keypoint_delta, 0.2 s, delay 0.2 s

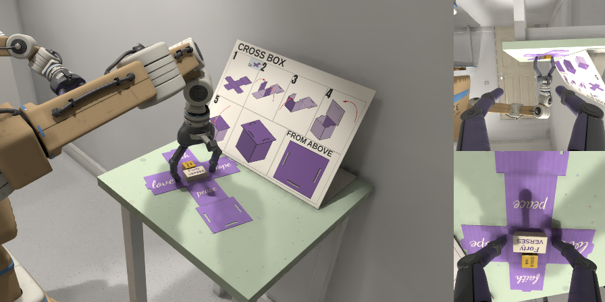R -37 636 853, 0 100 0, -88 0 -48, 78, tips 0 -48 146, 0 47 147. L -325 547 1001, 72 21 -66, 68 0 73, 90, tips 0 53 146, 0 -53 147. Base. Camera 1454, 4 55 83, 100 -7 0

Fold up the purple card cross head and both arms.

R511499480504500501496500497i500500500 L500500500503500503497500497i500500500
